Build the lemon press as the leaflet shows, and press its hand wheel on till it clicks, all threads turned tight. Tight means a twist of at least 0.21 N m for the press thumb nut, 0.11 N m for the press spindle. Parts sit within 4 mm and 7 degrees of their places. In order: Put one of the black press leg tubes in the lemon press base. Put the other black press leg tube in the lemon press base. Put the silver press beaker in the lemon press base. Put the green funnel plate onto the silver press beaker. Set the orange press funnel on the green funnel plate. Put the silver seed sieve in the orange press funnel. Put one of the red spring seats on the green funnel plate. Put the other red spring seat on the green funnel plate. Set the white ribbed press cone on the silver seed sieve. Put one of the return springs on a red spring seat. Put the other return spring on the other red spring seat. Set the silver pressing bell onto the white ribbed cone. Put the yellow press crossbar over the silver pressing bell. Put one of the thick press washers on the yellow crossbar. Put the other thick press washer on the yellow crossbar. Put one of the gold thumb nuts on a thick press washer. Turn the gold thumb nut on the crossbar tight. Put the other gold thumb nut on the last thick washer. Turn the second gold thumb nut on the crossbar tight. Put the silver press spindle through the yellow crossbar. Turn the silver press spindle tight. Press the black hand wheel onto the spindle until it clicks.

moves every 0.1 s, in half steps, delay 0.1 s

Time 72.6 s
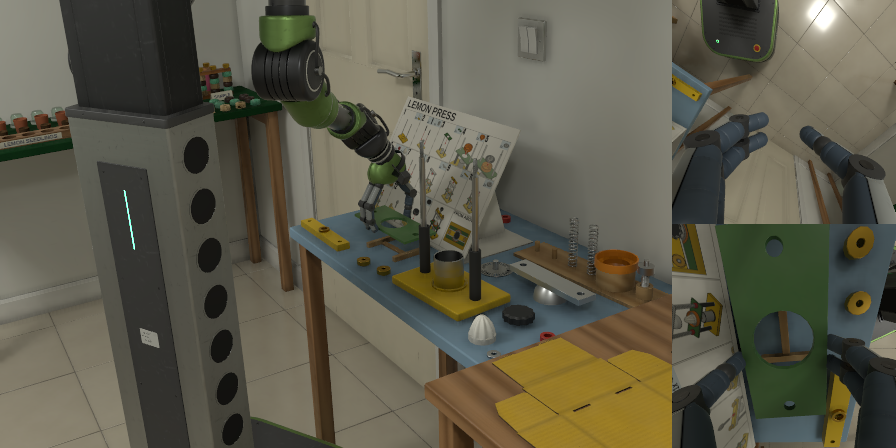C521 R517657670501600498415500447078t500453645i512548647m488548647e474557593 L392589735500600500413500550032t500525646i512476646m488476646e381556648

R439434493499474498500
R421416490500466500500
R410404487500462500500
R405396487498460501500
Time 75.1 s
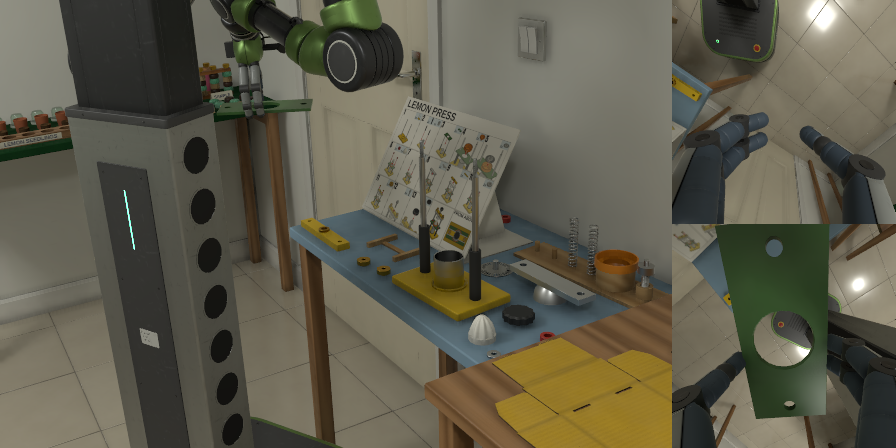C521 R452587662505600500497500400078t500453645i512548647m488548647e505552583 L392589735500600500413500550032t500525646i512476646m488476646e381556648

B505490471
B507485456
B510481444
B512478434
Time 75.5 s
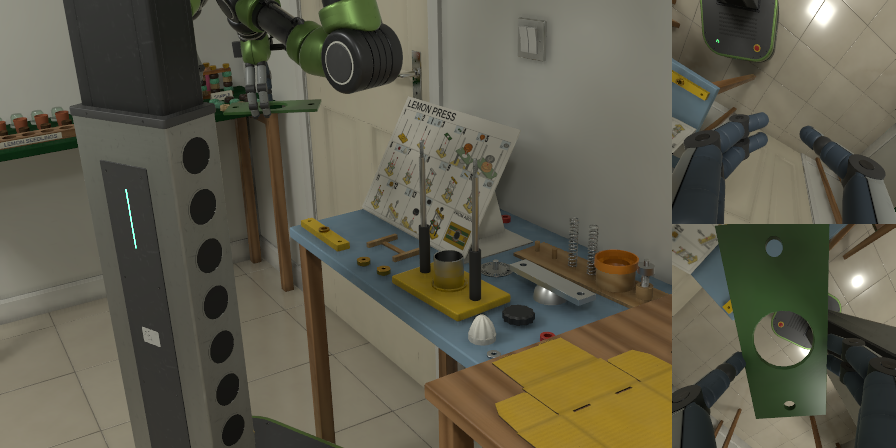C521 R456587660506600499491500400078t500453645i512548647m488548647e506552577 L401590737500600499416501554032t500525646i512476646m488476646e387556651

B512476428
B512475426
B512475427
B512476431
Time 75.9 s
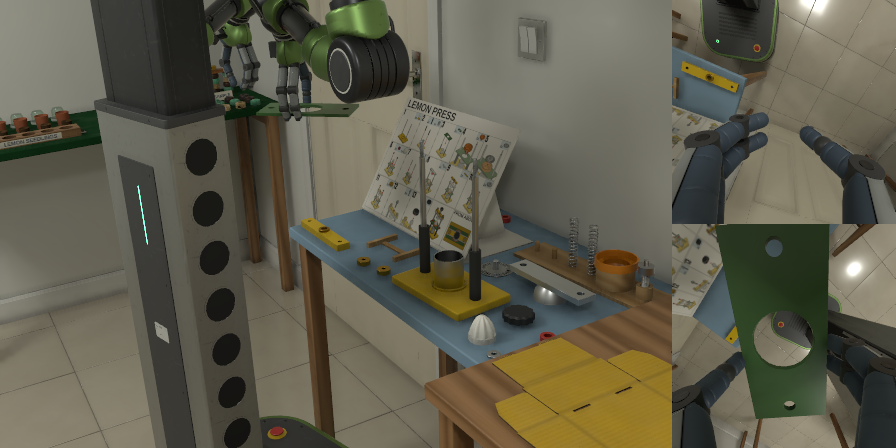C521 R476587650505600498470500405078t500453645i512548647m488548647e505552559 L439590737500600499430500572032t500525646i512476646m488476646e404556656

B510479438
B508483449
B506488463
B504493478
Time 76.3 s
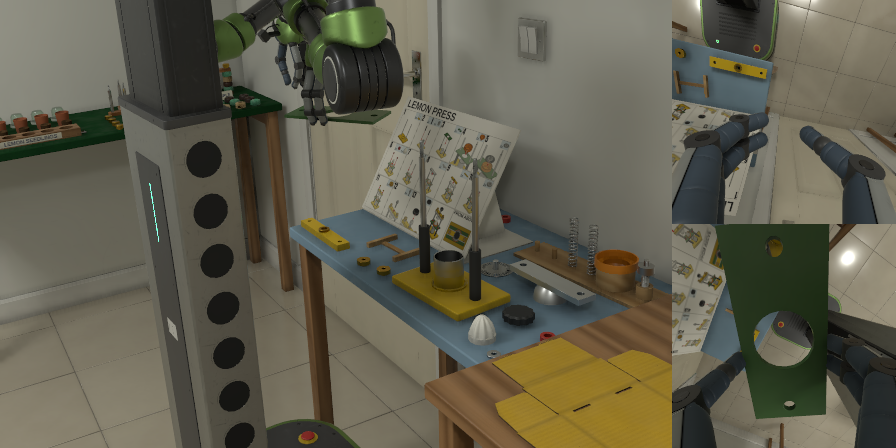C521 R489587639504600498454500411078t500453645i512548647m488548647e502552544 L467589731499600500443500582032t500525646i512476646m488476646e420556657

B503498490
B507499489
B515497476
B524494460
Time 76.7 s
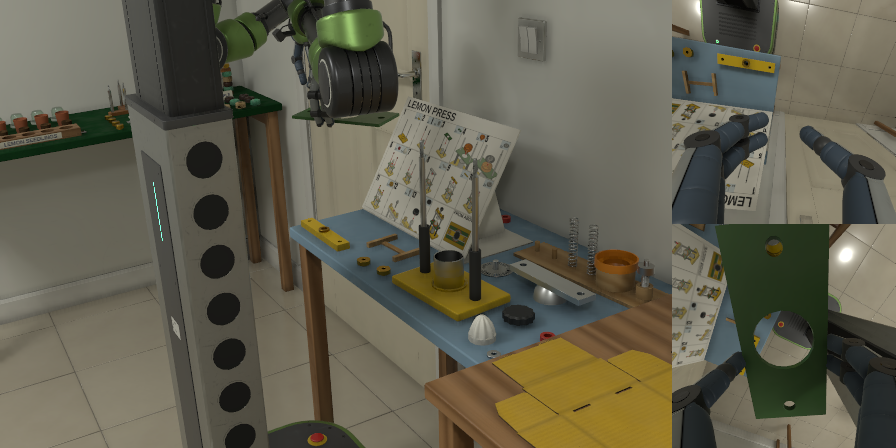C521 R493587635505600498448500414078t500453645i512548647m488548647e501552540 L477589728500600500449500586032t500525646i512476646m488476646e425556658

B531491446
B537489436
B541488429
B543488426
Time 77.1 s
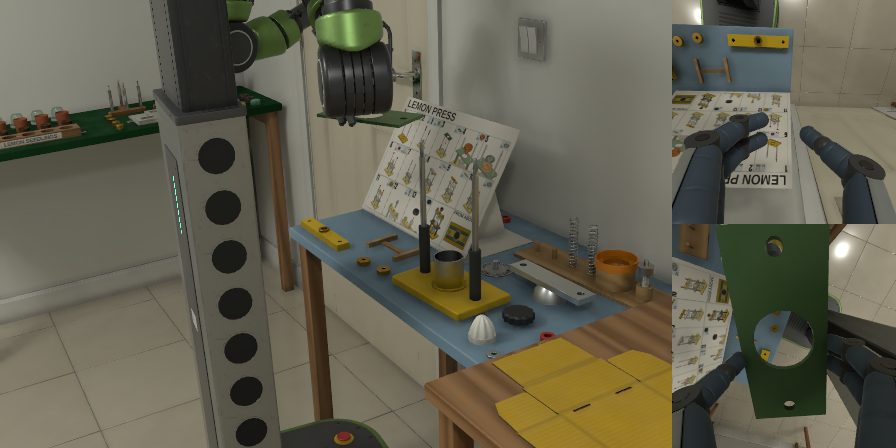C521 R508587631504600497436500423078t500453645i512548647m488548647e502552536 L505589725500600500462500592032t500525646i512476646m488476646e444556663

B543488426
B541488429
B537489435
L495498497 B531491444
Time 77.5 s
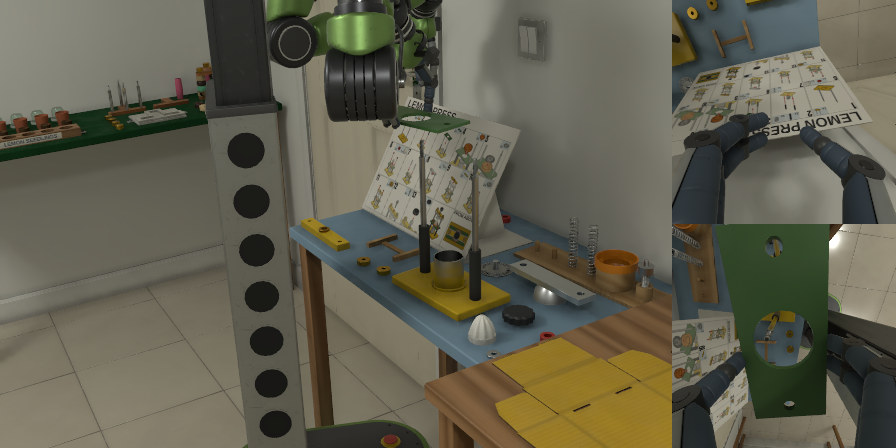C521 R527587623503600496423500436078t500453645i512548647m488548647e502552529 L542590716499600500480500598032t500525646i512476646m488476646e472556666

B524493456
R494498500 B517496471
B508498486
hold
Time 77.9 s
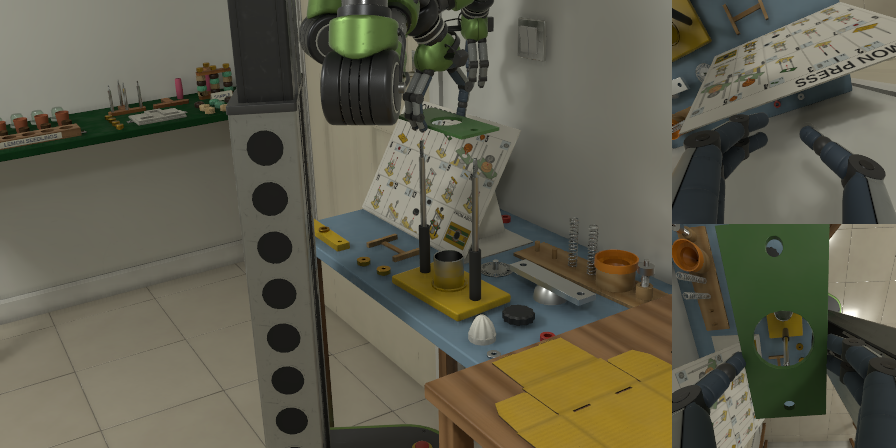C521 R540587612502600496414500449078t500453645i512548647m488548647e502552525 L571589701499600500496500600032t500525646i512476646m488476646e490556665

hold
hold
hold
hold
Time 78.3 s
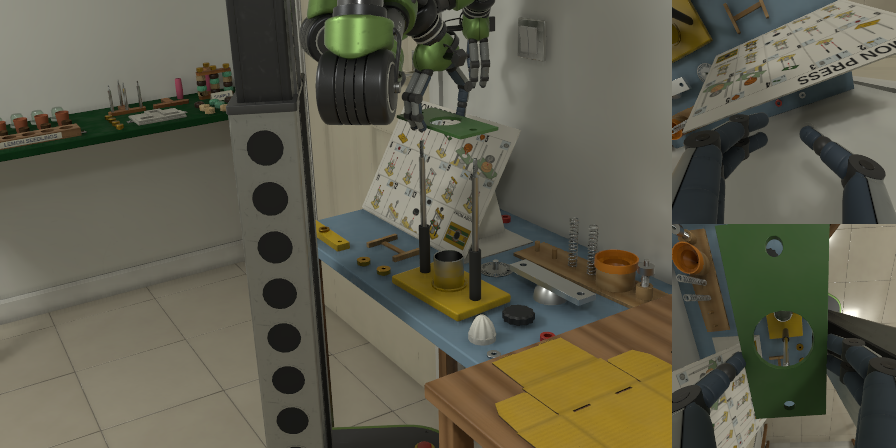C521 R539587612503600496414500450078t500453645i512548647m488548647e501552525 L570589701500600500496500600032t500525646i512476646m488476646e490556665

hold
hold
hold
hold
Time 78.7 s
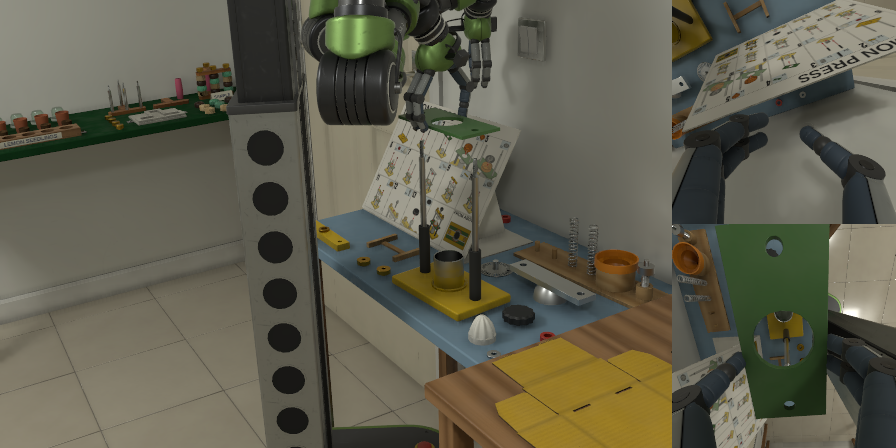C521 R540587612503600496414500450078t500453645i512548647m488548647e501552525 L571589701499600500496500600032t500525646i512476646m488476646e491556665

R495512504500498500500
R496528506
R496540506500496500500
R497542503
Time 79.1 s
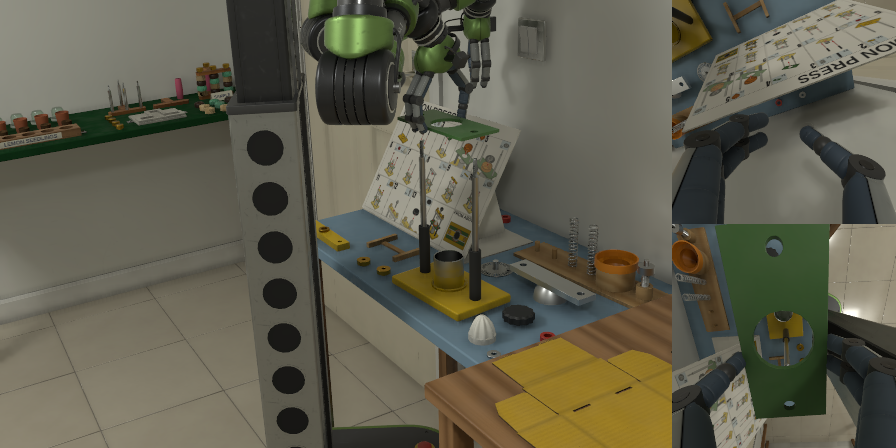C521 R540589612503600496414500449078t500453645i512548647m488548647e501552525 L571589701500600500496500600032t500525646i512476646m488476646e491556665

R498530501
hold
hold
hold
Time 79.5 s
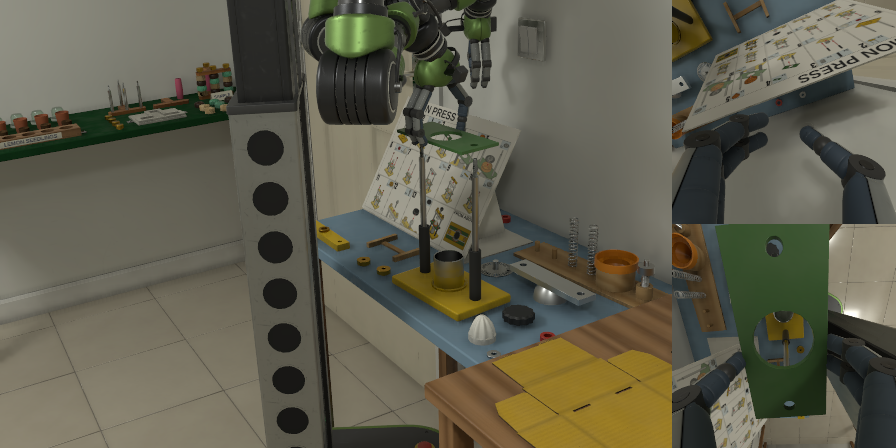C521 R540594613503600496415500448078t500453645i512548647m488548647e501551524 L571589701500600500496500600032t500525646i512476646m488476646e491556665

R498500501
hold
R500502500
R503506501497502499500
R503512501
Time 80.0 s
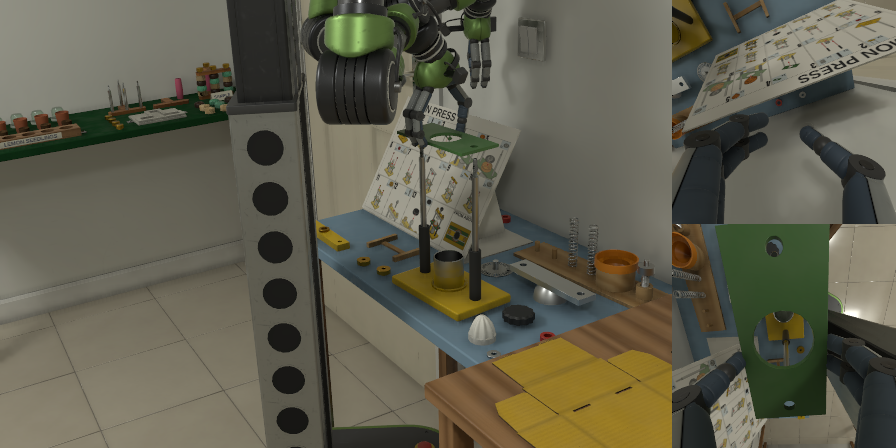C521 R540595613503600496415500448078t500453645i512548647m488548647e501551524 L571589701500600500496500600032t500525646i512476646m488476646e491556665

R503522501
R500530500
R500538500
R500542500
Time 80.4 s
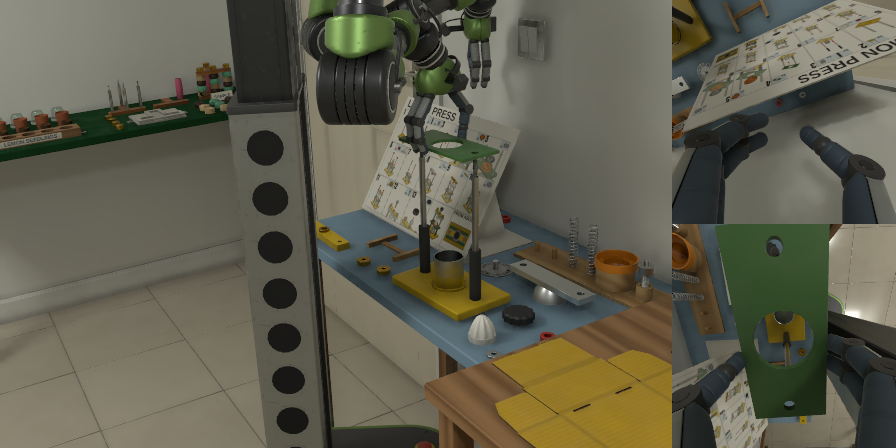C521 R540598613503600495414500449078t500453645i512548647m488548647e501552524 L571589701500600500496500600032t500525646i512476646m488476646e491556665

R497546499
R497538499
R497524499
hold
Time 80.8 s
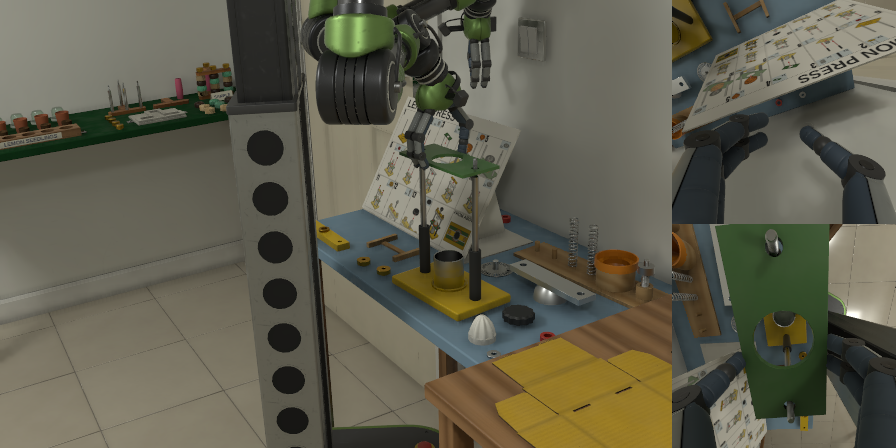C521 R540605613503600494414500449078t500453645i512548647m488548647e501551524 L571589701500600500496500600032t500525646i512476646m488476646e491556665

hold
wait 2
R498502501
R500506500498498501500
R500510500
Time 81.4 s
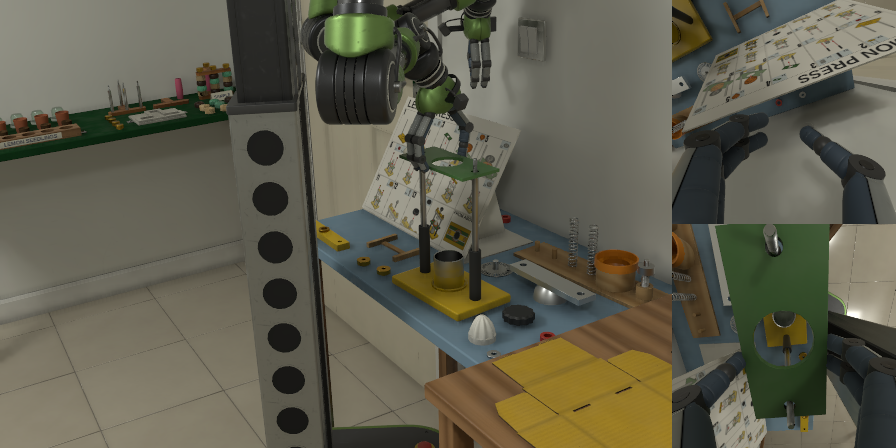C521 R540606613503600495414500449078t500453645i512548647m488548647e501551524 L571589701500600500496500600032t500525646i512476646m488476646e491556665

R500510500
R498510501
R498508501
hold
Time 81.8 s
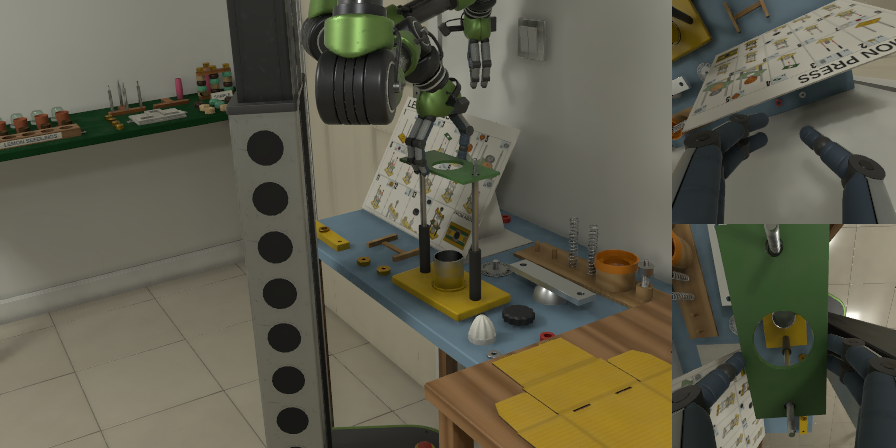C521 R540608613503600494415499448078t500453645i512548647m488548647e501552524 L571589701500600500496500600032t500525646i512476646m488476646e491556665

hold
hold
R498520501
R498542501
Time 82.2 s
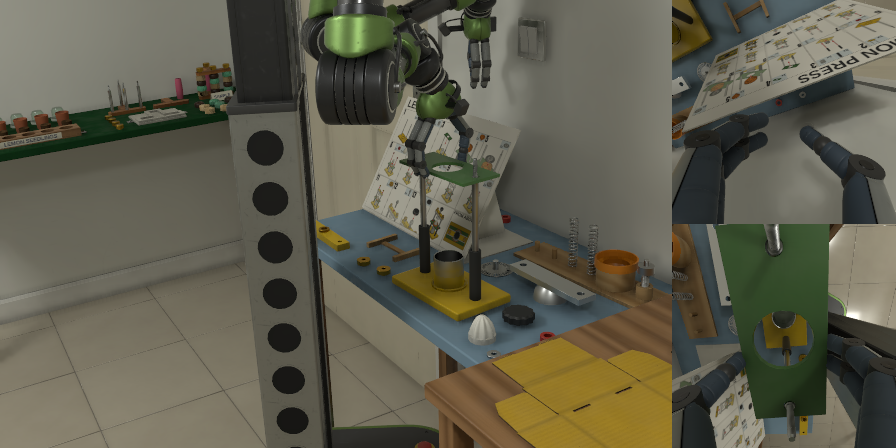C521 R540609613503600494415499448078t500453645i512548647m488548647e501552524 L571589701500600500496500600032t500525646i512476646m488476646e491556665

R500570500
R500588500
R499602498
R497606499
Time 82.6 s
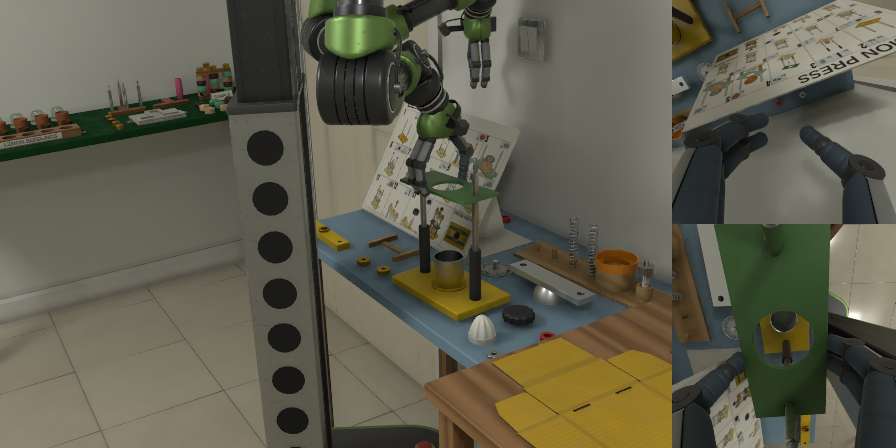C521 R540620613503600494414499448078t500453645i512548647m488548647e501552525 L571589701500600500496500600032t500525646i512476646m488476646e491556665

R498606501
R498598501
R498580501
R499556498
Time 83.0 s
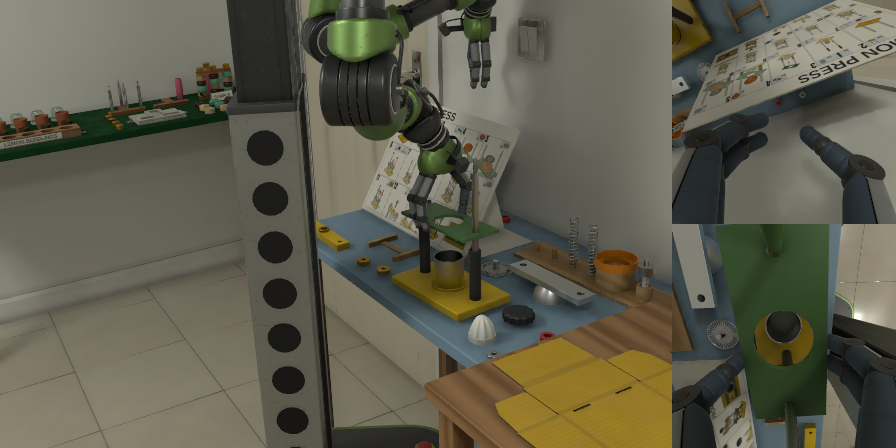C521 R540637613503600494414499448078t500453645i512548647m488548647e502553528 L571589701500600500496500600032t500525646i512476646m488476646e491556665

R499532498
R499514498
hold
hold
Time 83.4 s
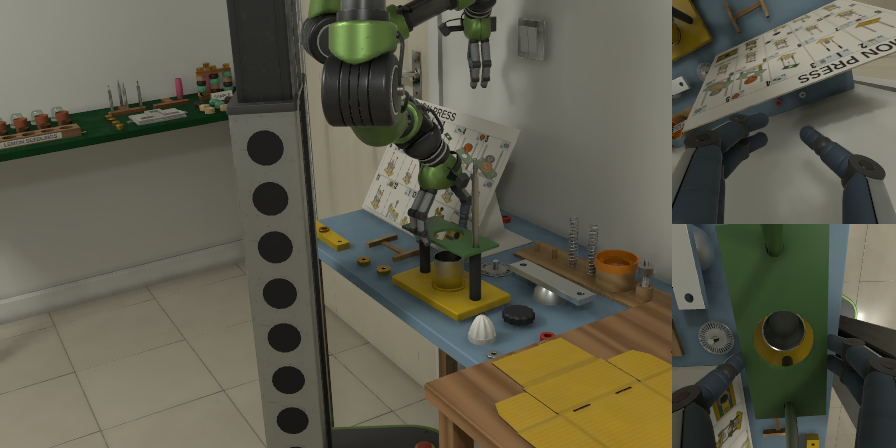C521 R540643613503600494415499448078t500453645i512548647m488548646e503554530 L571589701500600500496500600032t500525646i512476646m488476646e491556665

hold
Rt500515499i500487500m500488500
Rt500501500i500500501m500500501
Rt500498500i500501500m500501500
Rt500497500i500502500m500502500
Rt500497500i500503500m500503500
Rt500492500i500507500m500507500
Ri500506500m500506500
Ri500503499m500503499
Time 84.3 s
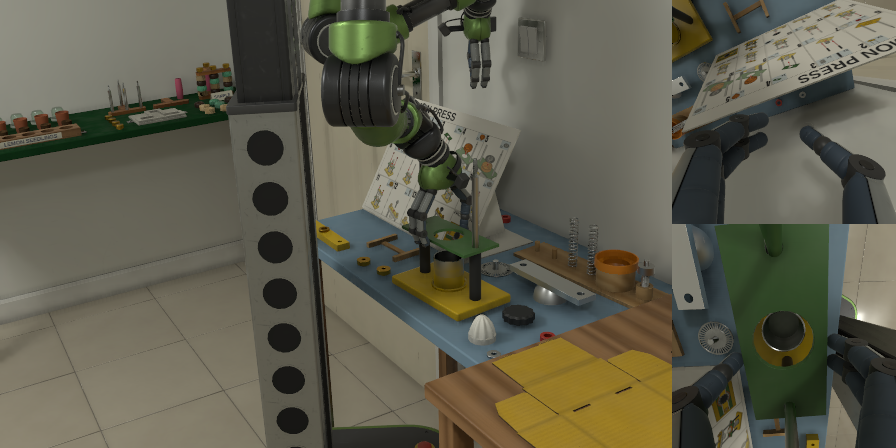C521 R540643613503600494415499448088t500448645i512553647m488553647e503554530 L571589701500600500496500600032t500525646i512476646m488476646e491556665

Rt500498500
hold
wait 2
R498490501
R498474501
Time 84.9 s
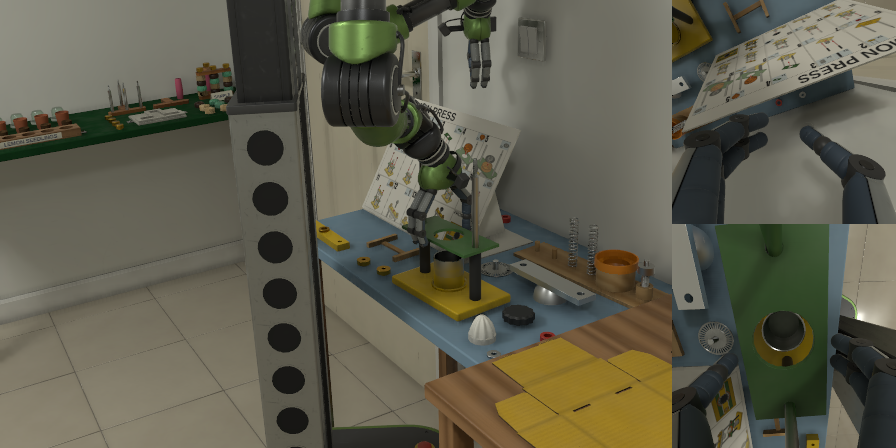C521 R540643613503600494414499448096t500443645i512556646m488556646e503554530 L571589701500600500496500600032t500525646i512476646m488476646e491556665

R516458503500504500500
R548450512496508501500
R586454512494516502500
R616468509495520504500
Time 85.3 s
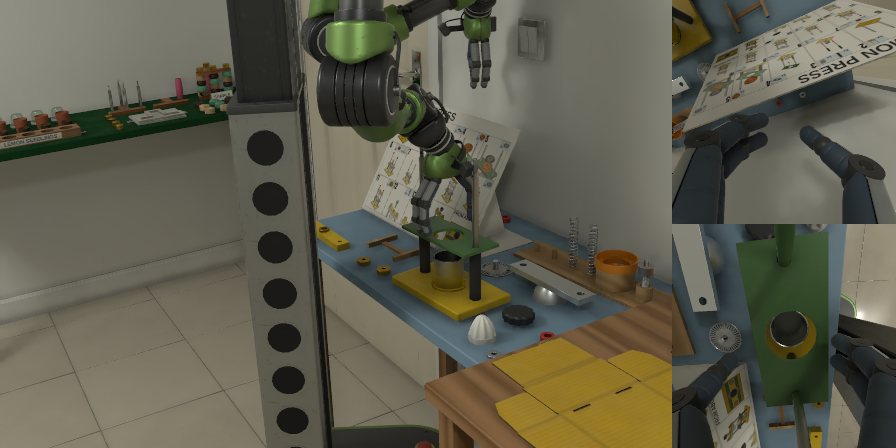C521 R542638613502600493414499450096t500443645i512556646m488556646e501554530 L571589701500600500496500600032t500525646i512476646m488476646e491556665

R636482498497524503500
R644494485501526502500
R648502475502526499500
R648508471506526498500
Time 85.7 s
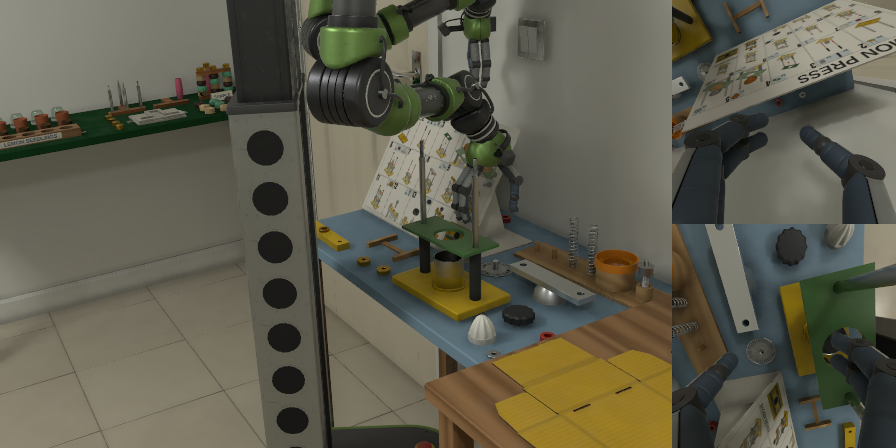C521 R562634614499600491408496460096t500443645i512556646m488556646e499557543 L571589701500600500496500600032t500525646i512476646m488476646e491556665

R646514470505526496500
R646520472507526496500
R645524474505526496500
R646524476505526496500
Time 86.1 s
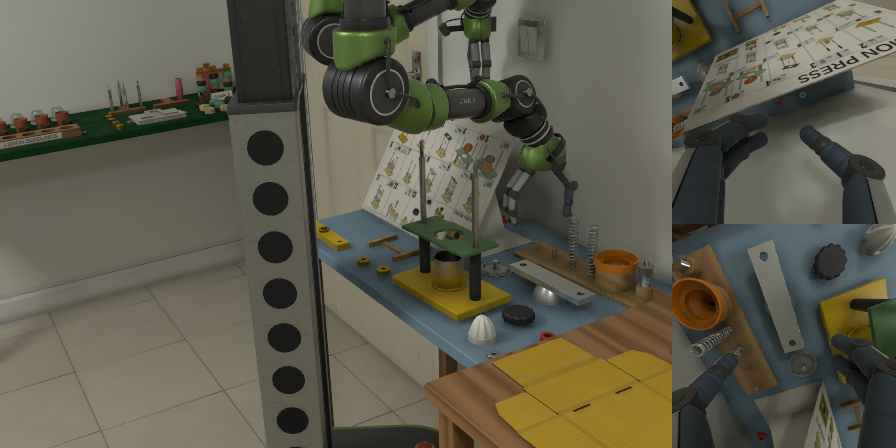C521 R589636609498600495403497476096t500443645i512556646m488556646e505559555 L571589701500600500496500600032t500525646i512476646m488476646e491556665

R644524477505526496500
R644524478505526496500
R624530481505522496500
R590542486503516497500
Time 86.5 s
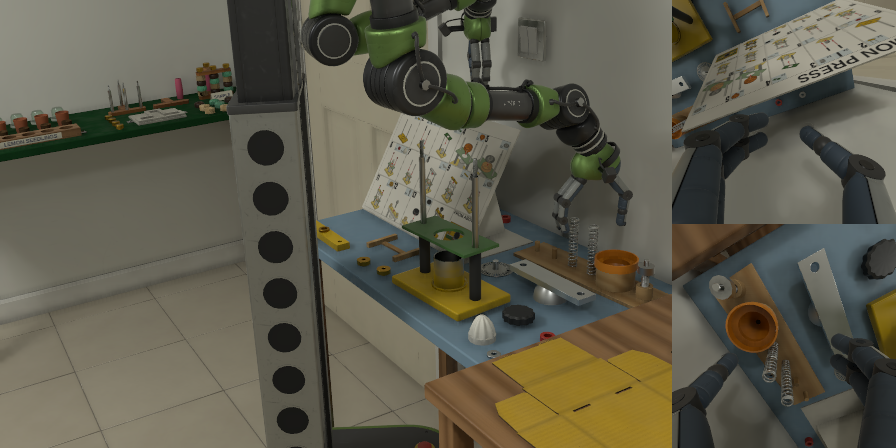C521 R609640606499600498401498488096t500443645i512556646m488556646e520559565 L571589701500600500496500600032t500525646i512476646m488476646e491556665

R550542492501510497500
R522530495
R506514498501502497500
hold
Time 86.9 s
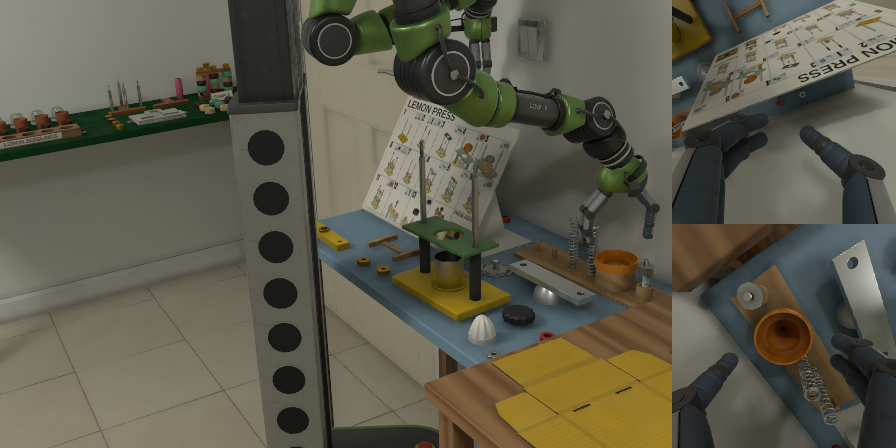C521 R621647604499600500400499496096t500443645i512556646m488556646e532556570 L571589701500600500496500600032t500525646i512476646m488476646e490556665

hold
hold
R499516498
R499532498
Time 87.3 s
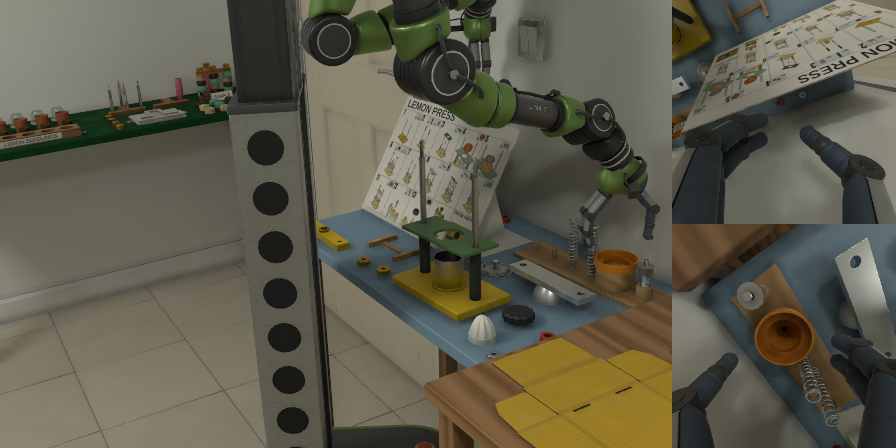C521 R621647604500600500400500496096t500443645i512556646m488556646e532556570 L571589701500600500496500600032t500525646i512476646m488476646e490556665

R499548498
R497552499
R500548500
R497538499
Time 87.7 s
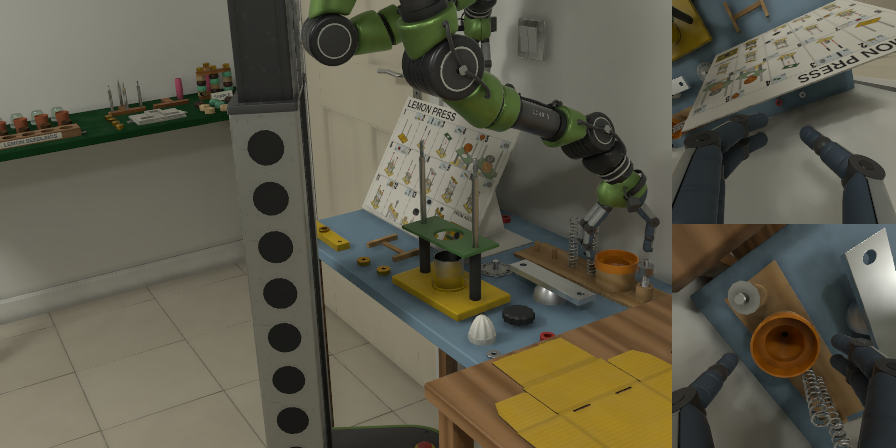C521 R621654604500600500400500496096t500443645i512556646m488556646e536555572 L571589701500600500496500600032t500525646i512476646m488476646e490556665

R498522501
R497512499
hold
hold
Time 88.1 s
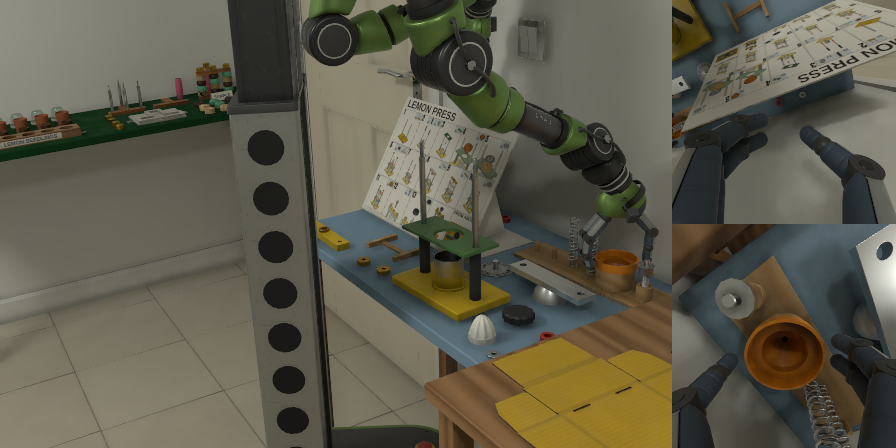C521 R622659604500600500400500496096t500443645i512556646m488556646e539554573 L571589701500600500496500600032t500525646i512476646m488476646e490556665

R497498499
hold
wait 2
Rt500510500i500490500m500490500
Rt500513500i500487500m500486500
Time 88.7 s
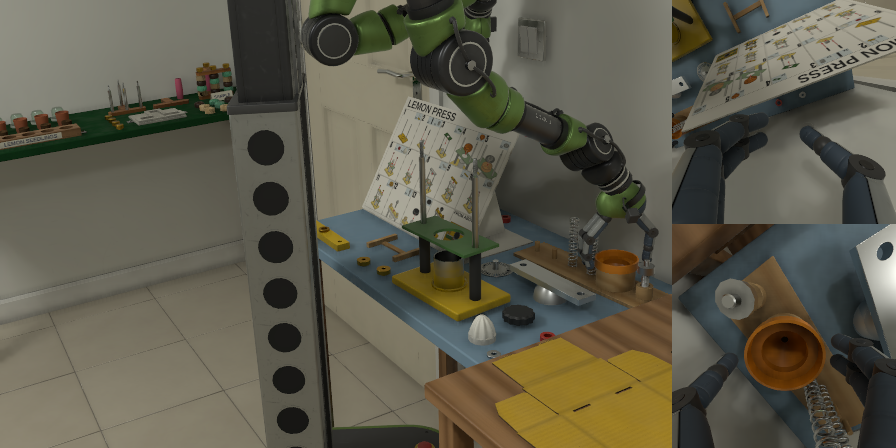C521 R621659604500600500400500496096t500443645i512556646m488555646e539554573 L571589701500600500496500600032t500525646i512476646m488476646e490556665

Rt500513500i500487500m500486500
Rt500503500i500498500m500497500
Rt500507500i500495500m500495500
Rt500513499i500491500m500490500
Rt500517499i500488500m500487500
hold
R500494500t500517498i500486499m500485499
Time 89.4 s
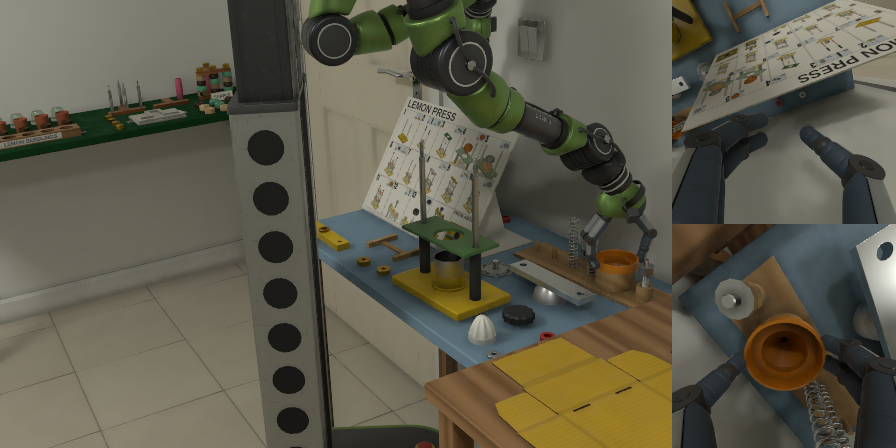C521 R621659604500600500400500496073t500455645i512544646m488545646e539554573 L571589701500600500496500600032t500525646i512476646m488476646e490556665

R497488499
R497472499
R497456499m500484499
R497444499
